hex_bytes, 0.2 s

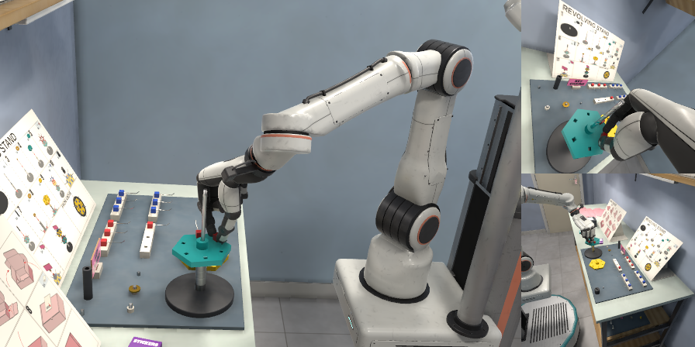R -38 569 997, -1 100 3, -69 -3 73, 0, tips 22 52 177, 23 81 178, 10 64 89, -14 61 80, -31 59 72. Base. Camera 721, 4 40 92, 100 -9 0

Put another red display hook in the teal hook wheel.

80C85980080080F5CEFFF800800800800800800800800800800800800800800800800800800
